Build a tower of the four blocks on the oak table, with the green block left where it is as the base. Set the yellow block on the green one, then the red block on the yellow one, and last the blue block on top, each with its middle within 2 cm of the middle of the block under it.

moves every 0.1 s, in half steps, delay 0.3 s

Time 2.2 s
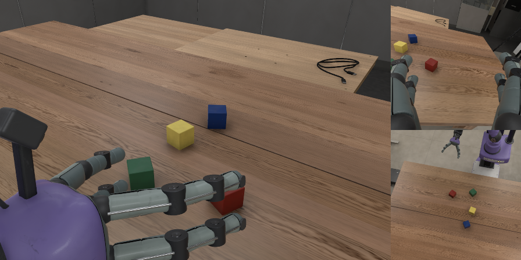C532 R496552309563523574577474442126t518426647i518574647m482574647r482426647e422464279

hold
R501502508t500506500i500494500m500494500r500506500
R502506523499500502500t500512500i500489500m500489500r500511500
R505514546496502505500t500511500i500489500m500489500r500511500
R509522573494504510500t500509499i500489499m500489499r500510499
R510528593490506518500t500506500i500489500m500489500r500511500
R509530600487508521500t500505500i500489500m500489500r500511500
R507530603486508520500t500505500i500489500m500489500r500511500
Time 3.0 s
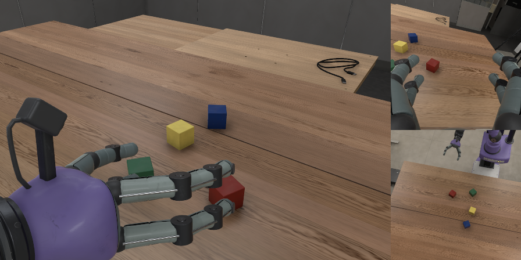C532 R497554317563526573577475442109t518438647i518562647m482562647r482438647e423463281

R505530605485508521500t500507500i500496500m500496500r500504500
R505530605486508522500t500508500i500496500m500496500r500504500
R503530605487508521500t500501500
R501530603486508520500t500503500i500487499m500487499r500513499e515502547
R497530605485508521500t500499500i500499500m500499500r500502500
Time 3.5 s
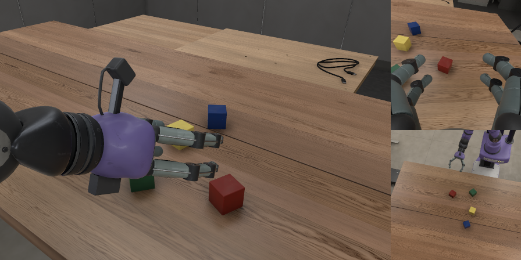C532 R499563342561545565577482439086t518446647i518549647m482549647r482451647e424460296

R495530604486508522500t500502500i500498500m500498500r500502500
R494530605487506521500t500503500i500505500m500505500r500495500
R492528596487506518500
R491524582489506517500
R490520576490506515500t500501500
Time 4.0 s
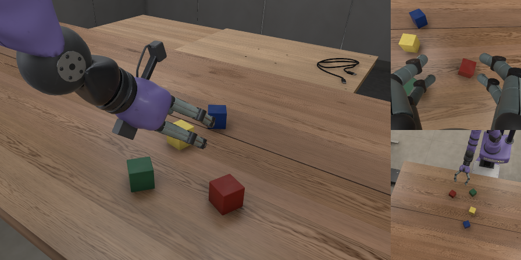C532 R499573374553566553576490435077t518450647i518544647m482544647r482457647e429462311

R491522582490506515500
R488528595487506518500
R484534602487508521500
R483536604487508521500e518544571
R483538594489506517500e531548556
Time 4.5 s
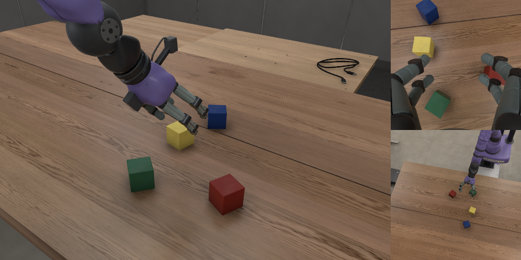C532 R496581398544579542573496432077t518453647i518546646m482546646r482454646e429466335

R487540581491504513500e539552544
R492536559494504510500e534544531
R496530533e523532519
R498518514e512516510
R499506504e505506504
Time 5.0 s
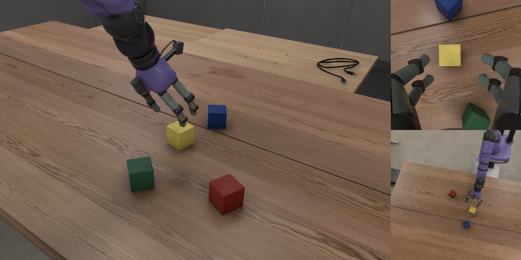C532 R491592423532590531569500428077t518453647i518546646m482546646r482454646e435478353

hold
R498500499
Rt500501500i500499500m500499500r500501500
R502506501t500502500i500496500m500496500r500504500
R505518504t500501500i500499500m500499500r500501500
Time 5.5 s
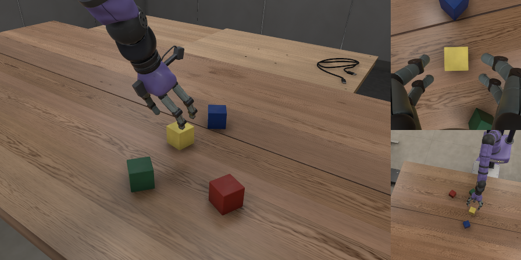C532 R490595426531590530569500427077t518453647i518546646m482546646r482454646e438483356

R506536508t500505500i500496500m500496500r500504500e518526513
R509552511t500503500i500495500m500495500r500505500e524536518
R511554509t500500499i500499500m500499500r500501500
R508548509t500504500i500495500m500495500r500505500
R505536507t500505500i500495500m500495500r500505500
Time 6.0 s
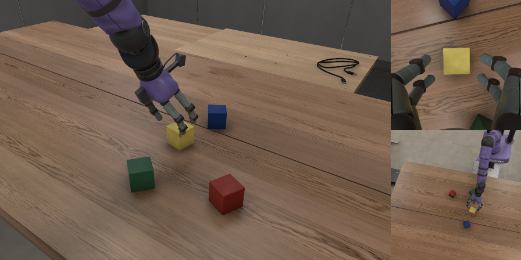C532 R492601427531590530569500428071t518457647i518543646m482543646r482457646e440486357

R505522504
Rt500505500i500495500m500495500r500505500
R500502500t500505500i500495500m500495500r500505500
Rt500505500i500495500m500495500r500505500
Rt500505500i500495500m500495500r500505500
